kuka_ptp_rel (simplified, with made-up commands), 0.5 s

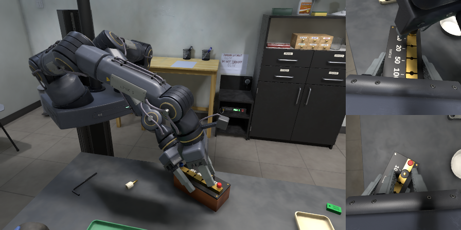R joints -6 76 15 39 -27 50 -21, 734 -19 866, 33 27 -91, 64 -77 0, 34. L joints -52 92 -54 73 -73 5 132, 690 -13 818, 81 12 -58, 14 -99 0, 70. Torso joints 514. Camera 1030 -402 1272, -69 58 -43, 65 76 0

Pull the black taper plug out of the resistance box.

R: PTP_REL {A1 -0.14, A2 1.12, A3 0.24, A4 -2.54, A5 0.20, A6 1.27, A7 -0.81}
R: GRIP(0.0)
L: PTP_REL {A1 0.15, A2 -0.14, A3 0.33, A4 -0.08, A5 -0.07, A6 0.34, A7 -0.32}
L: GRIP(60.1)
